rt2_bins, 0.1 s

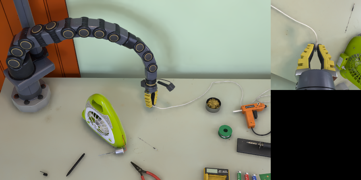R 418 334 53, 27 -24 -93, 11 -96 28, 2. Camera 1115 -374 1350, -47 42 -77, 69 73 -2

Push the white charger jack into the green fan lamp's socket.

0 125 124 130 125 119 119 255
